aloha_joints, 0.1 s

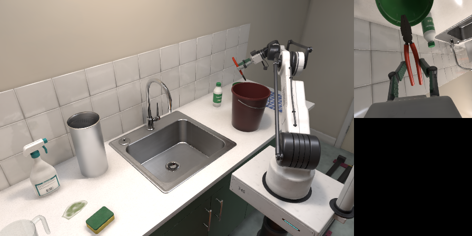R joints 142 65 101 56 93 88, -552 -712 255, 55 -62 -56, 75 66 0, 38. Torso joints 419. Camera 874 282 922, -55 -64 -54, -75 66 0
[2.482, 1.127, 1.771, 0.978, 1.622, 1.536, 0.30, 0.419]

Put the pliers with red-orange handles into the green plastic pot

[2.487, 1.132, 1.837, 0.970, 1.627, 1.536, 0.00, 0.419]
